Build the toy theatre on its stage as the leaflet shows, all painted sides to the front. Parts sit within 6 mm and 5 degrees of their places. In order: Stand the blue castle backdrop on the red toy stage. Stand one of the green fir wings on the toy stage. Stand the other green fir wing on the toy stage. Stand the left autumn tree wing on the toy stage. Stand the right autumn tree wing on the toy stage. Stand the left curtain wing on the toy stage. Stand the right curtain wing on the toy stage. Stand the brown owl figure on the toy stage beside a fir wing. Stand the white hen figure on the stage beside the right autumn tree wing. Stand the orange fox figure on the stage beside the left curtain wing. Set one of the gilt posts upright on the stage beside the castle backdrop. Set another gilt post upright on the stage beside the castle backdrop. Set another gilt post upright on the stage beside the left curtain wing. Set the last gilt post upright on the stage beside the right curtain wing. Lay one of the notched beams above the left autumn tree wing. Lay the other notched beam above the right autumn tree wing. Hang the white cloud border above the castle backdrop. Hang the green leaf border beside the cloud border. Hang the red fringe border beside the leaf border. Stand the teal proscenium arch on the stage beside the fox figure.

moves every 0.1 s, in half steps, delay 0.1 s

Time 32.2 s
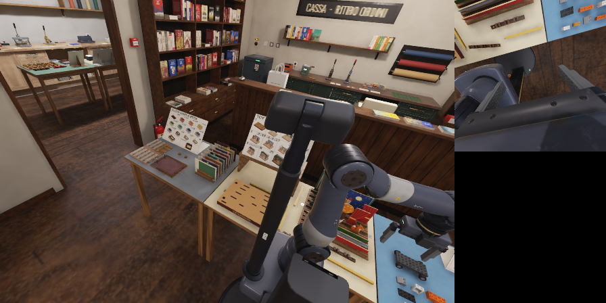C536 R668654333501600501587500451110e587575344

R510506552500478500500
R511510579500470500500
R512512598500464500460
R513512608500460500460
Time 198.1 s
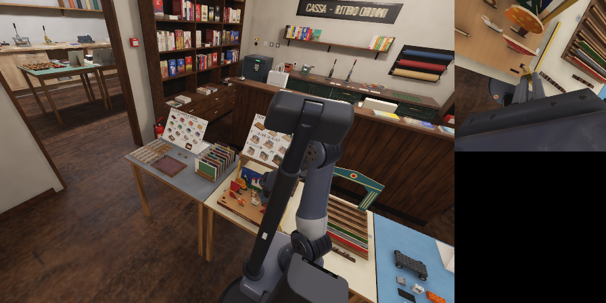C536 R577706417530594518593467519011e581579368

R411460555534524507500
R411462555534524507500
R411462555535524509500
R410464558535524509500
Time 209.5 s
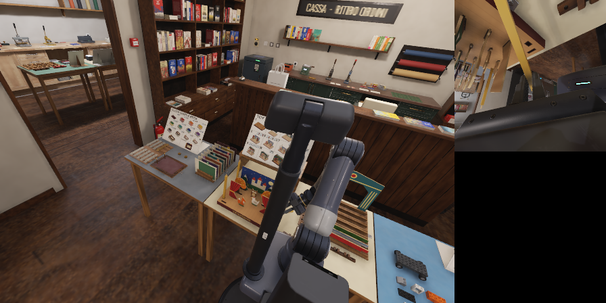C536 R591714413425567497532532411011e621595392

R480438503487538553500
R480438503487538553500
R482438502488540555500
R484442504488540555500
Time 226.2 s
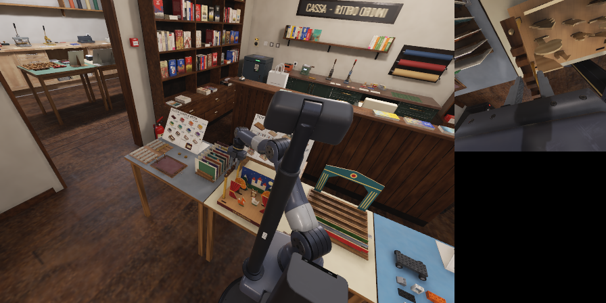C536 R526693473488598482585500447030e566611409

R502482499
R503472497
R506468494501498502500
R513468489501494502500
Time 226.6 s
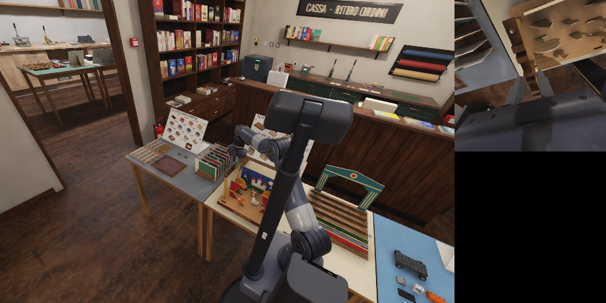C536 R527689473488598482585500447030e566610409

R524466483499492503500
R540472471496488501500
R562484454494480502500
R578496444494474502508
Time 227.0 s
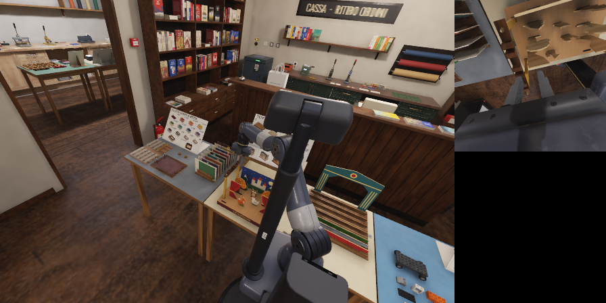C536 R533683468488597480589501454030e569604405

R584508438494472502500
R586518437494472500500
R585522435492472501500
R583524436492472501500
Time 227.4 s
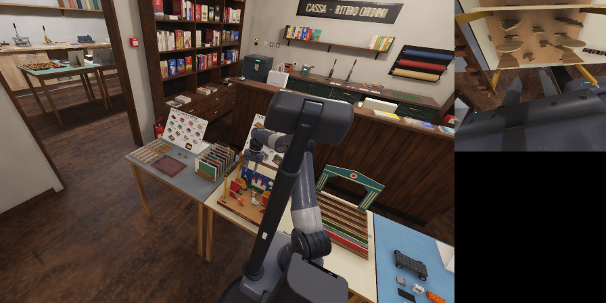C536 R552686455492596473597501474038e578595398

R584526438494472500500
R586528437494472500500
R586528437492472501500
R584528438492472501500
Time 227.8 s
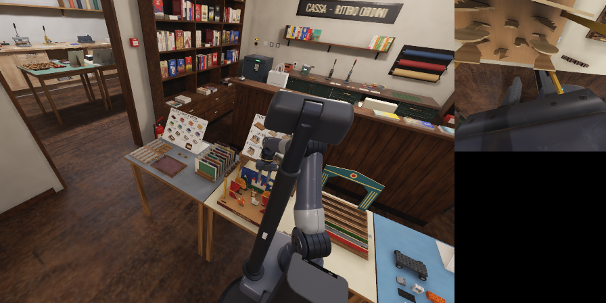C536 R571692442497595467600501495038e584590392

R582530439494472500500
R581532437494472500500
R578534440494472500500
R573536442494472500500
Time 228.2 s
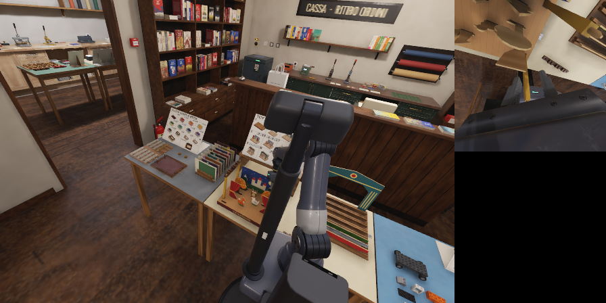C536 R589699429504593463599502516038e590588389

R571540438493472498500
R567544438495474498500
R562548437495472498500
R555550435495472498500
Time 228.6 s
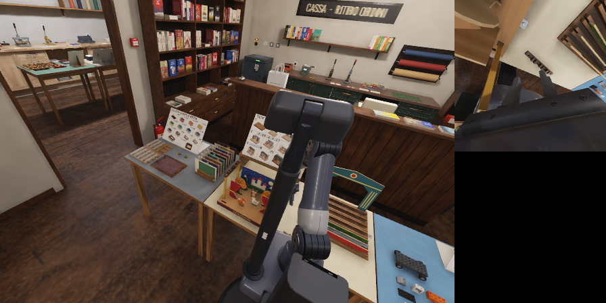C536 R604709416513591461593503536038e595587389

R550552433497472497500
R543554431496470495500
R540562428495468493500
R537568431497468492500
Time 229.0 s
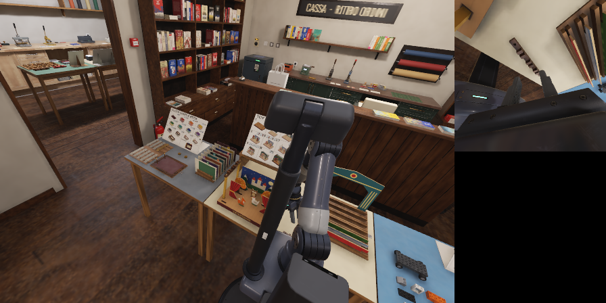C536 R615722401524589461583502556038e598590392

R534574435498472494500
R525572446498478494500
R513562466499486496500
R505546483499492498500
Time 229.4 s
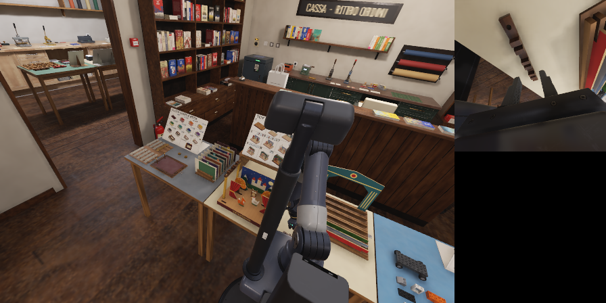C536 R621738389535587465570500571038e601600406

R502520493
R501504497
hold
hold
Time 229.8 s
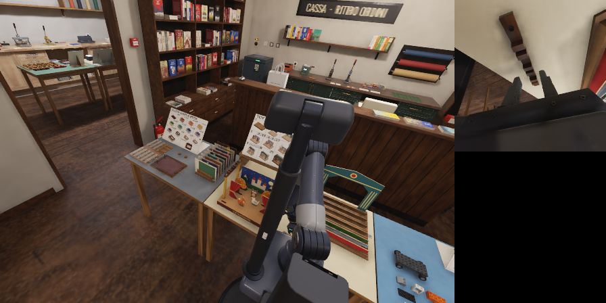C536 R622742387536587466569500572038e601607412

hold
hold
R499500498
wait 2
R501516497
R501532497
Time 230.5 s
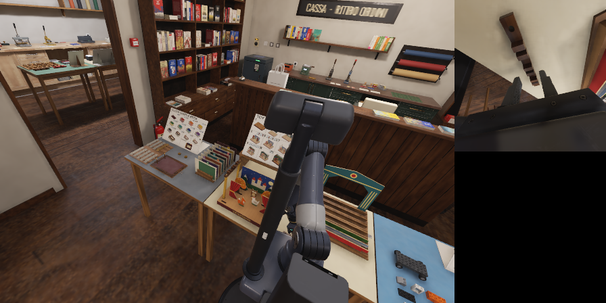C536 R622742387536587466569500572038e601607412

R502532499
R500522500
R499512498
hold
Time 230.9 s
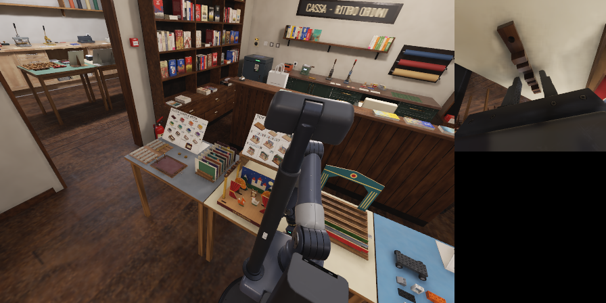C536 R622749387536587466569500572038e602614417

hold
R501500497500500500462
hold
hold
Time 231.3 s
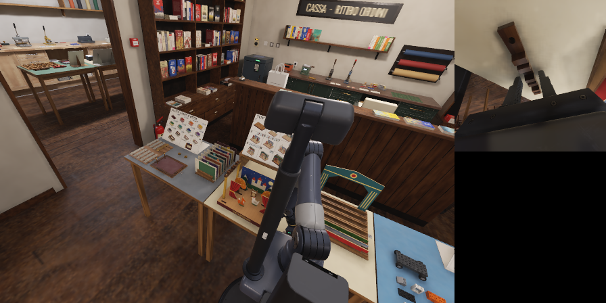C536 R622749387537587466569500572031e602614417

hold
hold
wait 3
R500486500
R501470502
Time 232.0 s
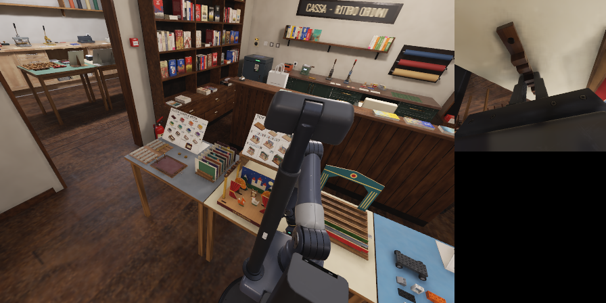C536 R622749387537587466569500572017e602614417

R498452505501506502500
R493438511501514502500
R487422522503526501500
R478412533503538501500
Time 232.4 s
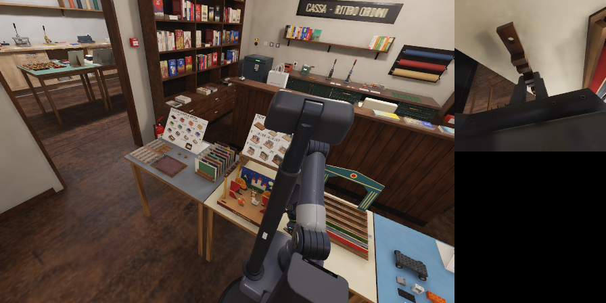C536 R621739389534587464573500569017e601603409

R471406542501544502500
R467408546499548503500
R464410549499550503500
R463412551498550501500
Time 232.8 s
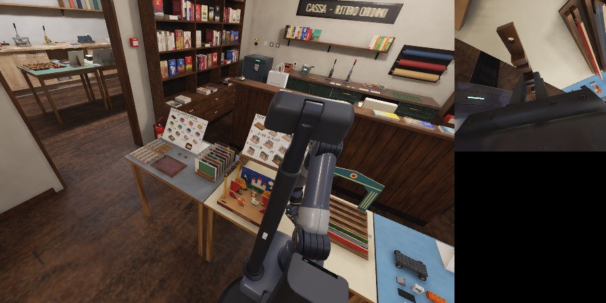C536 R615719398520588457590500543017e599589391

R464414553498552501500
R463414556500554500500
R463416558500554500500
R464420560497554499500
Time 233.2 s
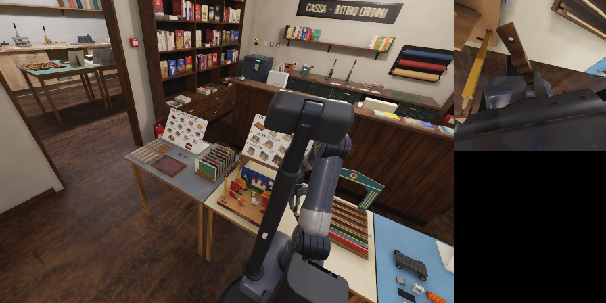C536 R606700410502588453600501506017e599584382

R463426569497556499500
R463436575498556501500
R470466570496550501500
R478496557496540501500
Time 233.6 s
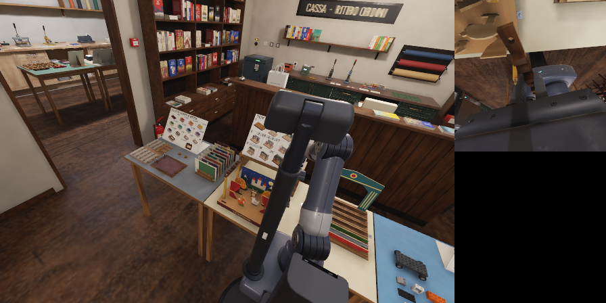C536 R597683424482588455594501466017e599584382

R487516534498524501500
R495522515500512500500
R499516503
R502506499
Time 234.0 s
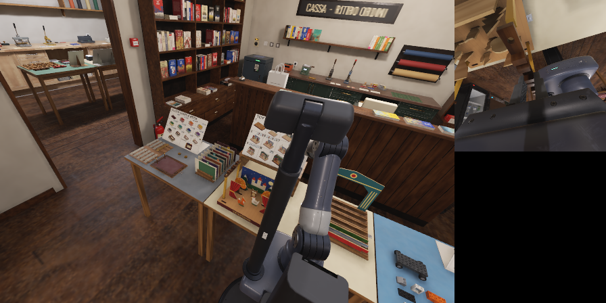C536 R593685433473586458585501448017e600587388

hold
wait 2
R501500497
R501502497
R501506496
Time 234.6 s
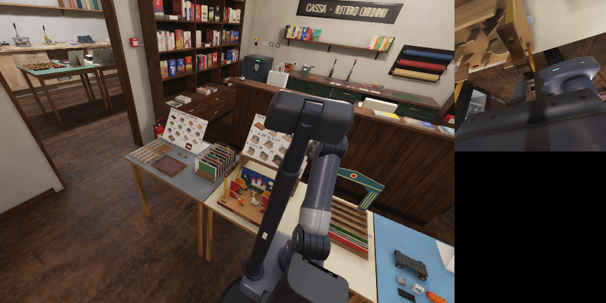C536 R594686433473587458585501447017e600588389

R501508497
R501508497
R501508497
R501508497
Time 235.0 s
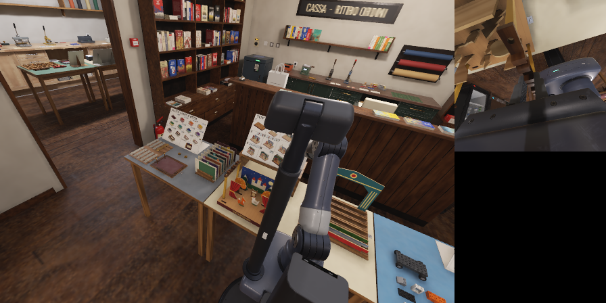C536 R594688433473586458585501447017e601588389

R501510497
R501510497
R499508498
R499508498
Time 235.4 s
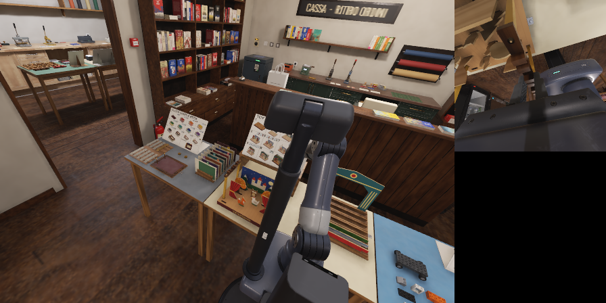C536 R594690433473587458585501447017e601589390

R501508497
R501508497
R502508499
hold
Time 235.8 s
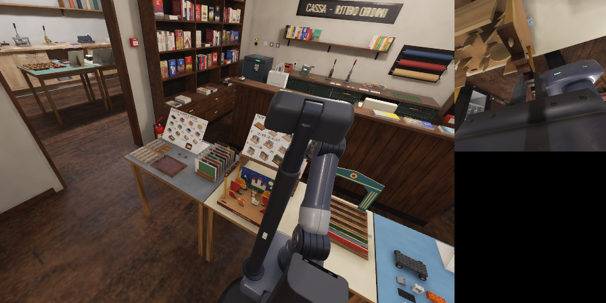C536 R594692433473586458585501447017e601589391

R501498497
hold
hold
hold
hold
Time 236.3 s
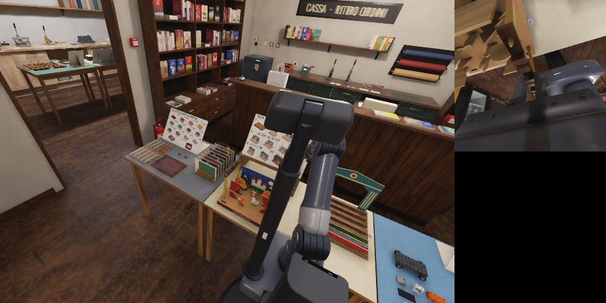C536 R594692433473587458585501447017e601589391

hold
R499500498500500500513
hold
hold
R502498499
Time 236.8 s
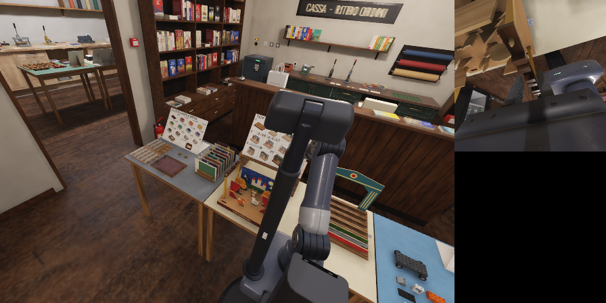C536 R593692433473586458585501447030e601589392

R502492499
R503480497
R503470497500502500500
R507466495502504499500
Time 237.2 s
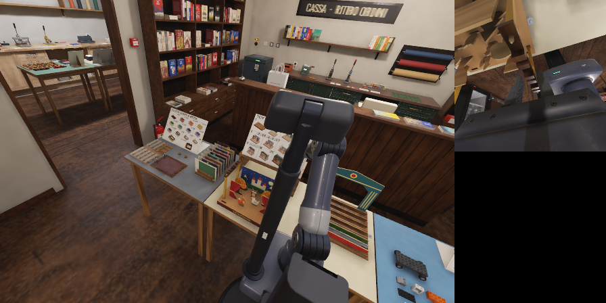C536 R594689433473586458585501447030e601588390

R515468495501508497500
R528470490501516496500
R545480484502524493500
R565498475504534488500
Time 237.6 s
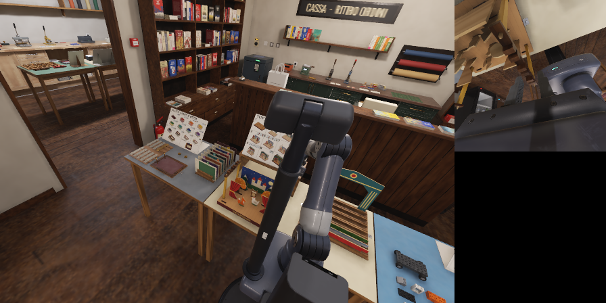C536 R598683432471588461580500439030e602586386

R582514468503542484494
R590532466503548484500
R588542466504548482500
R590548466503548480500
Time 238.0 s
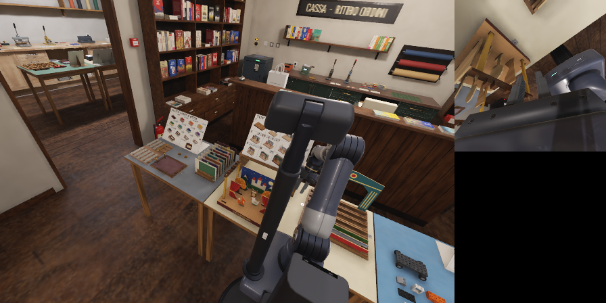C536 R616688426470592473555494417024e608584379

R588550468504546482500
R588552468504546482500
R588552468503546480500
R590554468503546480500
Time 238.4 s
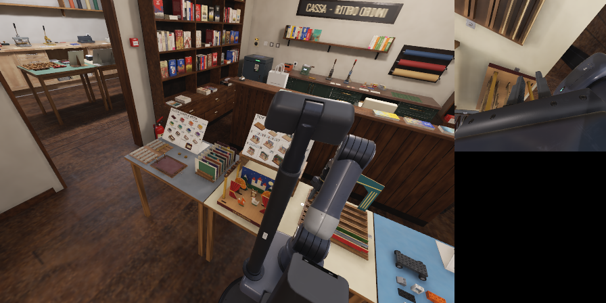C536 R636699419476596486521491403024e615584376

R590554468504548482500
R588554468504546482500
R588556468503546480500
R587558469504546482500
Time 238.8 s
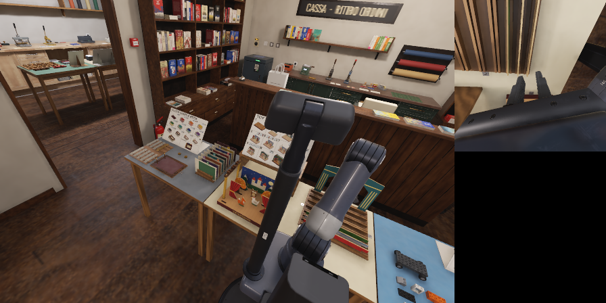C536 R658712411487599496480493402024e628589376

R584562468502544482500
R579568472502540482500
R562570478503532486500
R538562487501520491500
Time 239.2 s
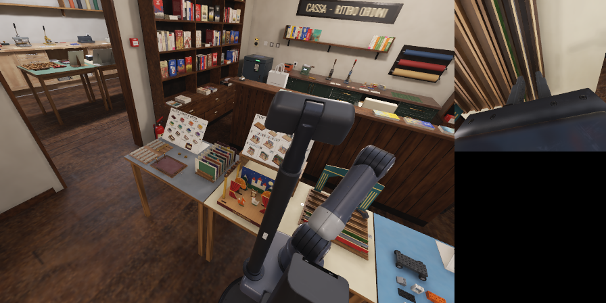C536 R673725406496600500453498412024e638594377

R519546493500510494500
R506522498
hold
hold
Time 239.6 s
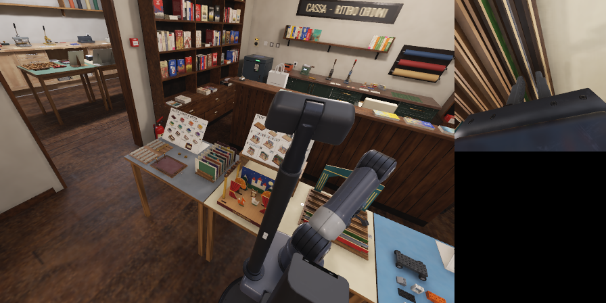C536 R677733404500600500447500415024e645600380

hold
hold
R502516499
R502530499
R499532498
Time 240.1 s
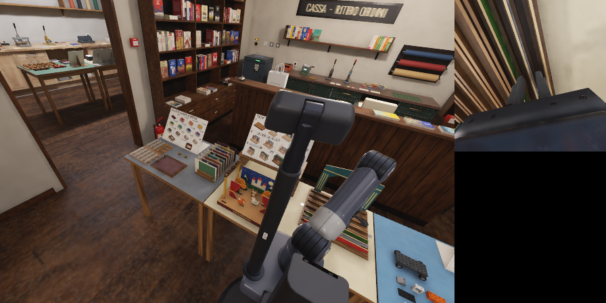C536 R678736404500600500447500415024e646601380

R499522498
R499518498
R499514498
R497508499
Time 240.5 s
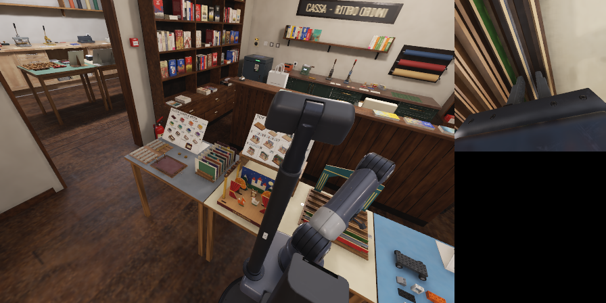C536 R678741404500600500447500415024e649605383

hold
hold
R500500500500500500476
hold
hold
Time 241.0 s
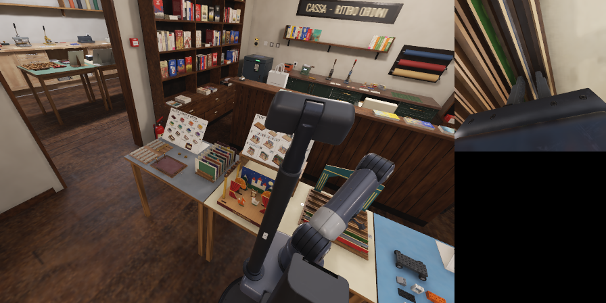C536 R678742404500600500447500415024e649606383

R499498498
hold
hold
hold
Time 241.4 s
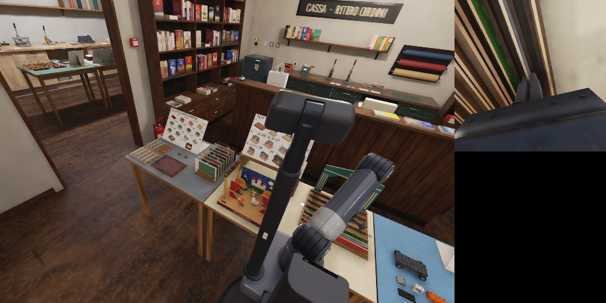C536 R678742404500600500447500415003e649606383

hold
R499486498
R499470498
R498456501
R493446505
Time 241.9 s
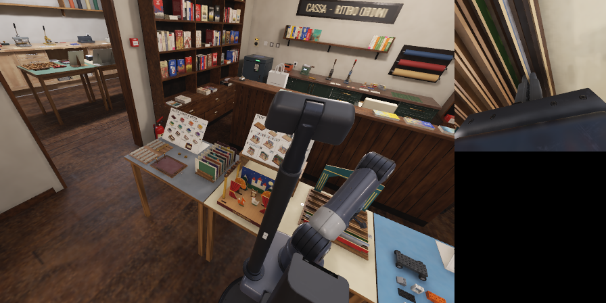C536 R678737404500600501447500415003e648604382

R480436520
R465430538
R449434554
R440438564
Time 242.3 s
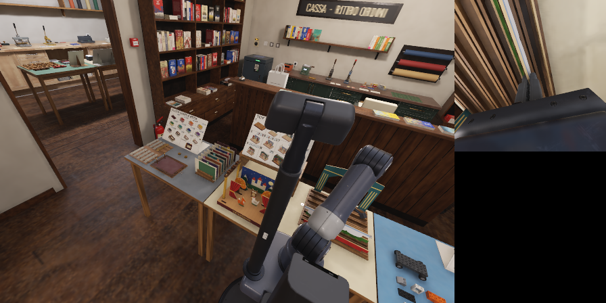C536 R672723410500600500447501415003e638595379

R435442568
R435448568
R433450569
R431450569
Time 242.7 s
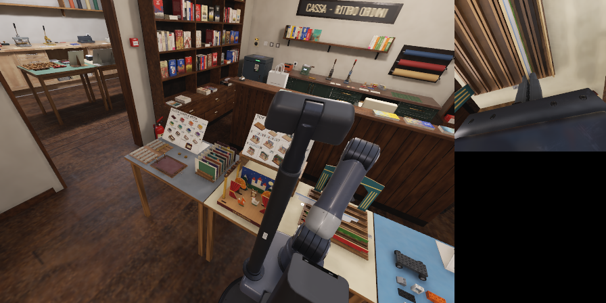C536 R657711426500600500447500415003e625589381

R431452567
R431452563
R430452559
R427452556
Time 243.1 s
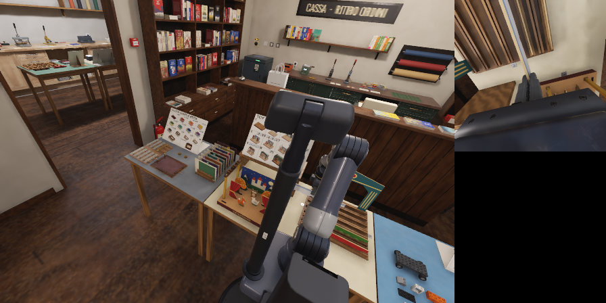C536 R642701440500600500447500415003e615587382

R421452554
R420450550
R419450546
R417452542
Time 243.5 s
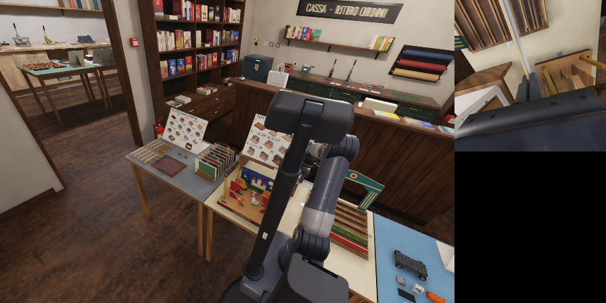C536 R624690452500600500448500415003e606585383

R415456537
R417460530
R413462525
R409468520
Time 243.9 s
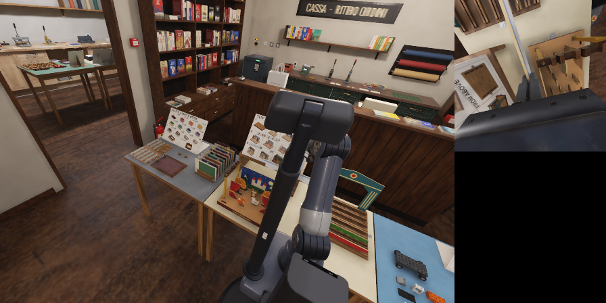C536 R605680460500600500448500415003e599585384

R404472515
R400476512
R397484509
R400496506
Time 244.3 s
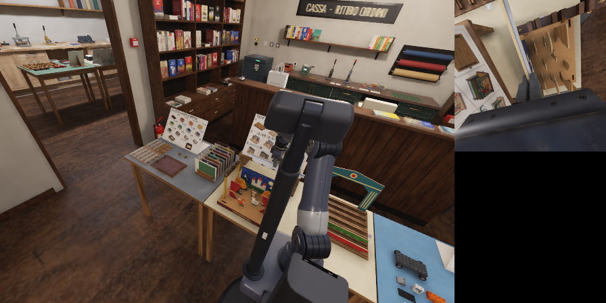C536 R580675463500600500448500415003e589585385

R421512505
R448526504
R473536501
R490540497
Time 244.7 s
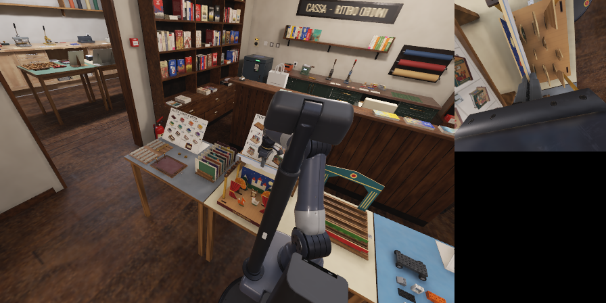C536 R567679464499600500448500415003e585587387

R499536498
R502528499
R501516497
R501506497
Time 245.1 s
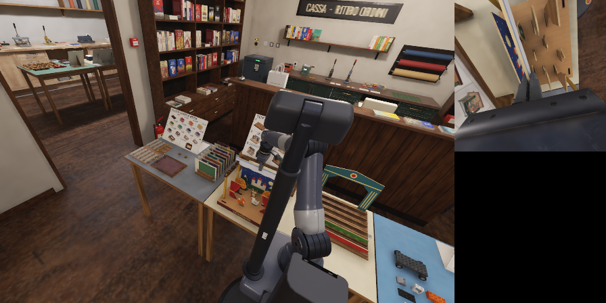C536 R567686465499600500448500415003e584589390

hold
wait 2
R501500497
R501502497
R503506497
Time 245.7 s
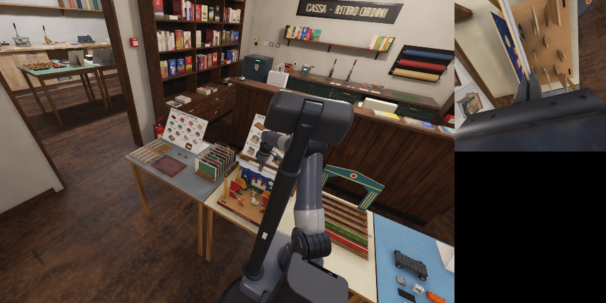C536 R567687464499600500448500415003e584589391

R501508497
R501510497
R501510497
R501508497
